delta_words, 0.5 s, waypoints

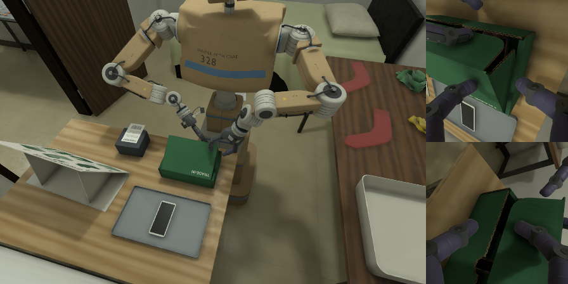R -38 801 616, 58 60 -56, 14 -75 -65, 42, tips 0 -30 146, 0 28 147. L 20 760 535, -47 88 -1, 88 47 -8, 44, tips 0 30 146, 0 -30 146. Base. Camera 895, 0 79 61, 100 0 0

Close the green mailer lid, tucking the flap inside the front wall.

R left 2 down 25 near 1 tipnear 1 cw 1 open 3t500499500i500503500 L left 1 down 23 away 2 tipnear 4 cw 5 tipleft 2 close 12t500500500i500502501 B500500500
